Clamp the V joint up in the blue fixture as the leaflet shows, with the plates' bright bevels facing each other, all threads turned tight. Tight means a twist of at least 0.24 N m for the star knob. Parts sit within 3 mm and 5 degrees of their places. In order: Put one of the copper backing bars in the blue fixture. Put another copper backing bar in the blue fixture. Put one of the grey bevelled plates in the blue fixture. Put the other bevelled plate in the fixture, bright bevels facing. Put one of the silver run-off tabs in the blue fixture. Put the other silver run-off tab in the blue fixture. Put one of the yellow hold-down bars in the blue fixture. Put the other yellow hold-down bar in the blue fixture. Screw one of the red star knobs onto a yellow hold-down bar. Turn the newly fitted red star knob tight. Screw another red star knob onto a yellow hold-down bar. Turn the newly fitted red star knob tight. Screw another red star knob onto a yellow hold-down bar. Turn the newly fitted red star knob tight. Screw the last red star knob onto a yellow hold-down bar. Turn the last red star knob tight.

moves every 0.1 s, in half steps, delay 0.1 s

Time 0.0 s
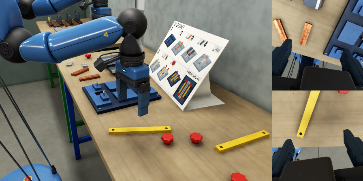C528 R499589384500600500559500419094e422546392 L463566501500600500559500419094e388533489

hold
B502497500
B506488500
L502500500 B512477500
B518466500
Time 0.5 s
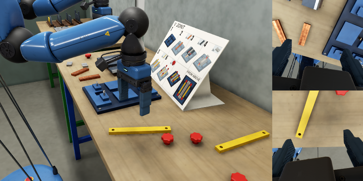C528 R503588382501600500559499419094e427546390 L466566499501600500559499419094e393533487

B523457500
B527450500
B528446500
B528446500
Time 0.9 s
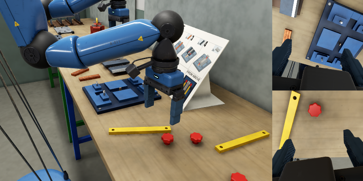C528 R527589371500600500559500419094e448546379 L490566488500600500559500419094e415533476

B528448500
B526453500
B522459501
B517467500
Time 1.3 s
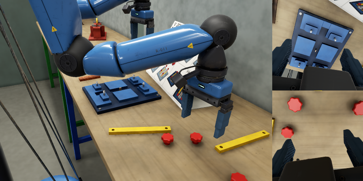C528 R549589360500600500559500419094e471546368 L512566477500600500559500419094e437532465

B512476500
B506487500
hold
hold
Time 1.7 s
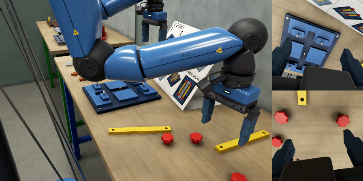C528 R557590356499600500559501419094e478546365 L520567473499600500559501419094e444532462

hold
hold
hold
hold
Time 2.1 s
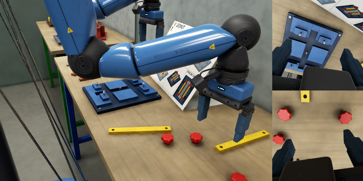C528 R554588357500600500559500419094e477546365 L517566474500600500559500419094e443533462

hold
hold
hold
hold
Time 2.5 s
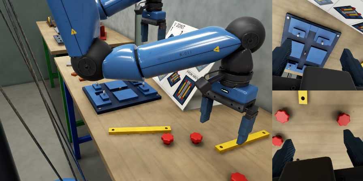C528 R556589357500600500559500419094e477546365 L519566474500600500559500419094e443532462

L493504514500498500460
L486512526500496500460
L469522542500494500460
L449530555500492500500
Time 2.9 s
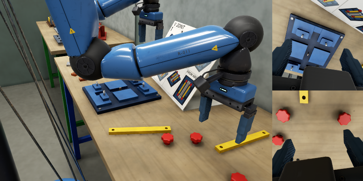C528 R555589357500600500559500419094e477546365 L515569480500600500562500421078e440534464

L428536558500490500468
L410538554500490500500
L402540546500490500500
L401540540500490500500
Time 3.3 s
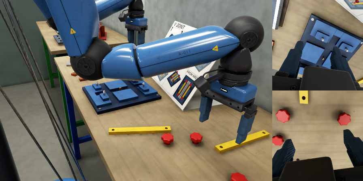C528 R555589357500600500559500419094e477546365 L496577492500600499567499426047e424542466

L400540538500490502500
L400540538502488501500
L398542539502488501500
L399542541500490500500
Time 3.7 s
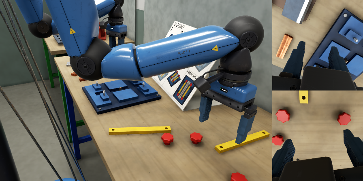C528 R555589357500600500559500419094e477546365 L474587501500600500574500432046e406547462

L399540541500490500500
L398540539500488502500
L398540539500488502500
L401540540500490500500
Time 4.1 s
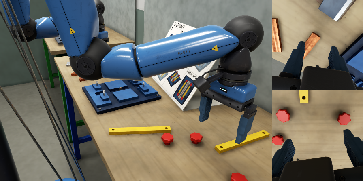C528 R555589357500600500559500419094e477546365 L451596510500600499579499439046e394548455

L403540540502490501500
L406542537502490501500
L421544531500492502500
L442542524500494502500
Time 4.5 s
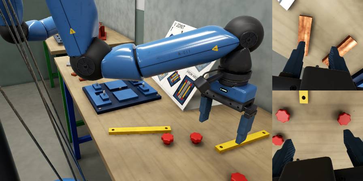C528 R555589357500600500559500419094e477546365 L433604517501600500583499444046e390548450

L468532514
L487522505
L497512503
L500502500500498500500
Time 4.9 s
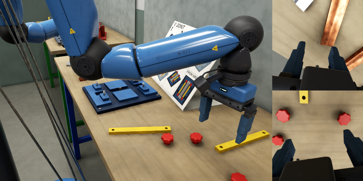C528 R555589357500600500559500419094e477546365 L426611520500600500584500446046e390548449

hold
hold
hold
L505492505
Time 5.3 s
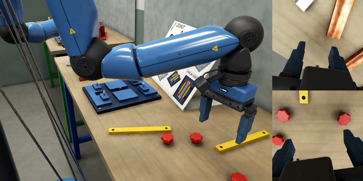C528 R555589357500600500559500419094e477546365 L426610520500600500584500446046e390548449

L513484509
L532480523500502500500
L552484537
L560498545500502500500
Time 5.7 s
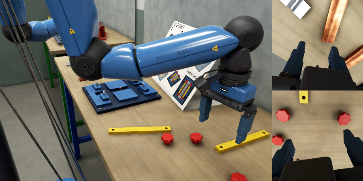C528 R555589357500600500559500419094e477546365 L433607525500600500584500446046e394548456

L555514542500504500500
L537518526
L517516510
L503508503
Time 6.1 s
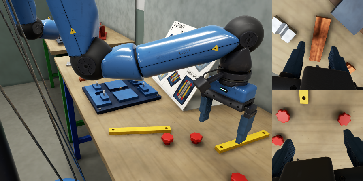C528 R555589357500600500559500419094e477546365 L442610531500600500583500444046e399548464

hold
hold
L500500500
hold
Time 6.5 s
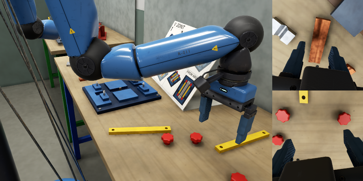C528 R555589357500600500559500419094e477546365 L442610531500600500583500444046e399548464

hold
L502500500
hold
hold
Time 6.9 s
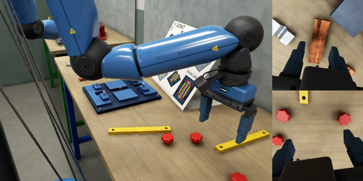C528 R555589357500600500559500419094e477546365 L442611531500600500583500444046e399548464

hold
L500506500
L500516500
L500524500
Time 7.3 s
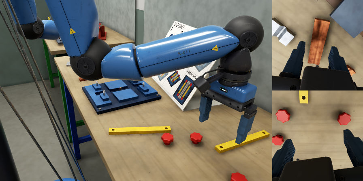C528 R555589357500600500559500419094e477546365 L442612531500600500583500444046e399547464

L498530500
L498526500
L500516500
hold
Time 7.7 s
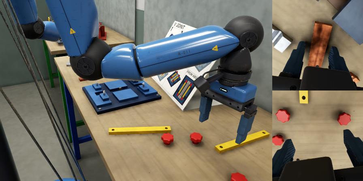C528 R555589357500600500559500419094e477546365 L442617531500600500583500444046e399547465

hold
L500500500502500500460
L500500500500500500460
L500500498500500500460
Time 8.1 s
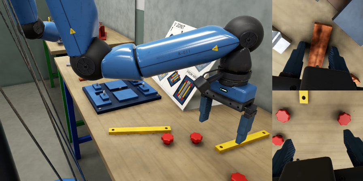C528 R555589357500600500559500419094e477546365 L442618531500600500583500444046e399547464

hold
L500500500500500500466
hold
hold
hold
